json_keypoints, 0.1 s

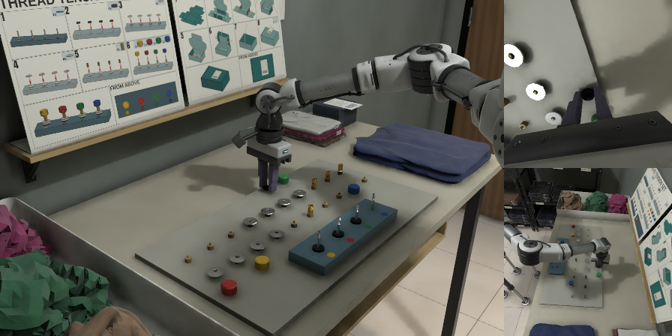R 839 0 31, 1 0 -100, 100 5 1, 23. Base. Camera -42 793 597, 70 -59 -40, -64 -77 0
{"arm": {"points": [837.9, 0.2, 150.6, 817.2, -0.5, 30.5, 859.9, 1.4, 30.7]}, "base": [0.0, 0.0, 0.000]}

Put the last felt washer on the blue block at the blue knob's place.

{"arm": {"points": [821.3, -5.7, 160.6, 805.5, -14.1, 40.3, 840.2, 3.6, 40.9]}}
